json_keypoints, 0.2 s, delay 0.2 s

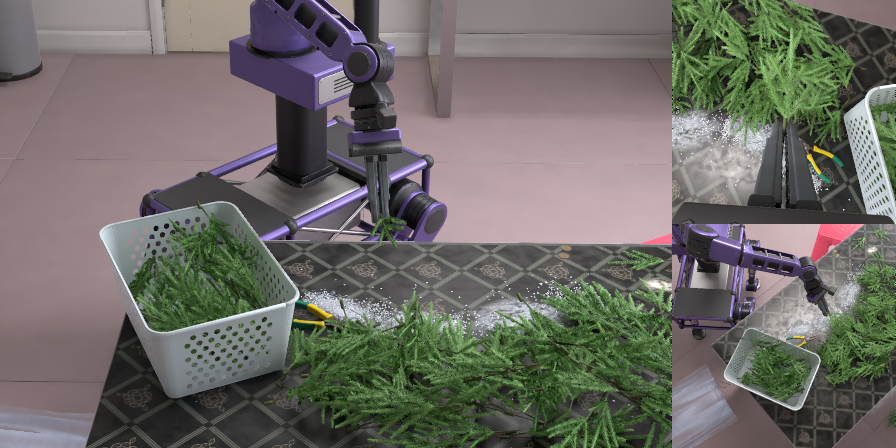R 359 614 231, 27 40 -88, 82 -57 0, 3. Camera 1463 1644 1118, -60 -61 -51, -72 70 0
{"arm": {"points": [326.7, 566.0, 336.6, 349.8, 620.2, 231.5, 368.9, 607.1, 231.4]}}

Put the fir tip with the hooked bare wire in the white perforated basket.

{"arm": {"points": [399.3, 497.4, 360.8, 420.3, 551.6, 255.3, 437.8, 541.1, 255.3]}}
